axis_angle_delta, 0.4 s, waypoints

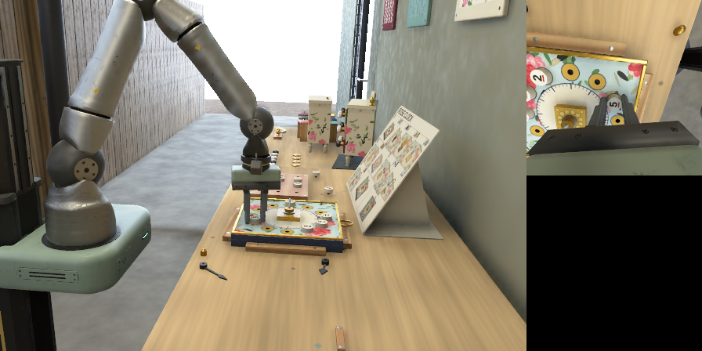R 411 119 46, 0 0 -100, -98 -20 0, 25. Base. Camera 519 -937 453, -8 96 -28, 100 9 3

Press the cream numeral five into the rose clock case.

position: 0.0 0.0 -0.9; gripper: 0.0
base: 0.0 0.0 0.0
